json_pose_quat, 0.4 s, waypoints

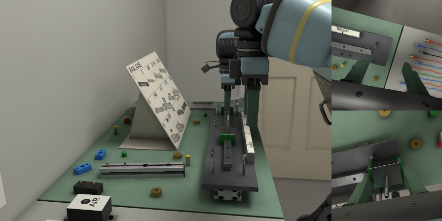R 409 -131 944, 0 1 -100, 0 -100 -1, 60. L 369 380 1067, 0 0 -100, -1 100 0, 65. Base. Camera 427 1033 1268, 17 -94 -28, -98 -17 -3
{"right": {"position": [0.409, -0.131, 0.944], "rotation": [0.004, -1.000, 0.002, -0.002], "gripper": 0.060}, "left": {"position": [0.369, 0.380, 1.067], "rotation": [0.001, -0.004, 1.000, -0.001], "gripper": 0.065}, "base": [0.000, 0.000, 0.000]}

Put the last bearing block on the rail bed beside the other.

{"right": {"position": [0.409, -0.122, 0.945], "gripper": 0.050}}
